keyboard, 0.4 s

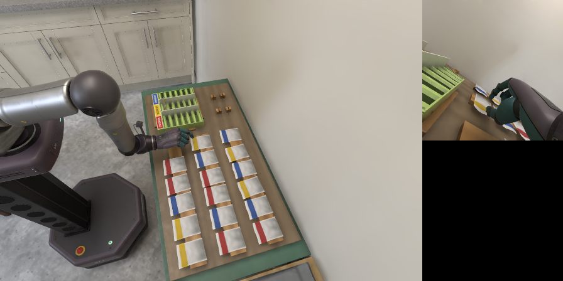R -73 747 510, 67 72 19, 69 -70 19, 4, tips 16 39 123, 21 71 126, 6 45 63, -10 43 56, -21 42 51. Base. Camera 808, 3 82 57, 100 -3 0

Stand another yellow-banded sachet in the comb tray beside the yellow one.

> d5 f10 w1 z9 thumb -1 -13 1 index -4 -5 0 middle 0 -1 11 ring 0 -1 10 little 1 -1 7
